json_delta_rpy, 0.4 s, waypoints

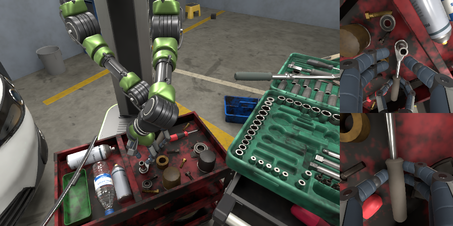R 426 166 542, 16 -6 -98, -36 -93 0, 19, tips 0 -19 145, 12 17 146, -12 17 146. L 561 131 632, 0 0 -100, -34 -94 0, 23, tips 0 21 146, 12 -19 146, -12 -19 146. Camera 990 221 1205, -75 0 -66, 1 100 -1

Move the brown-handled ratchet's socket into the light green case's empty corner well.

{"right": {"position": {"x": 0.1, "y": 0.3, "z": 1.1}, "rotation": {"roll": 0.1, "pitch": 0.0, "yaw": 0.0}, "grip": 0.04, "thumb": {"thumb_x": 0.0, "thumb_y": 26.0, "thumb_z": -13.0}, "index": {"index_x": 0.0, "index_y": -21.0, "index_z": -9.0}, "middle": {"middle_x": 0.0, "middle_y": -20.1, "middle_z": -8.8}}, "left": {"position": {"x": 0.2, "y": -0.4, "z": -28.6}, "thumb": {"thumb_x": 0.0, "thumb_y": -0.3, "thumb_z": 0.2}, "index": {"index_x": 0.0, "index_y": -0.4, "index_z": 0.1}, "middle": {"middle_x": 0.0, "middle_y": -0.4, "middle_z": 0.1}}}
